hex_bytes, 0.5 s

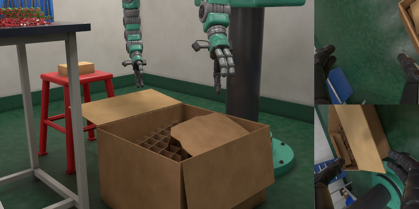R -93 390 1887, 16 62 -77, -13 79 61, 80, tips 0 -49 146, 12 48 147, -12 48 147. L 192 234 1081, 4 82 -57, -6 58 82, 119, tips 0 69 146, 12 -66 147, -12 -68 147. Camera 815, -1 27 96, 100 2 0

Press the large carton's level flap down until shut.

8288DF9E68008018005CF8008008008008008008008008008098027FD8008008010F4800800800800800800800800800
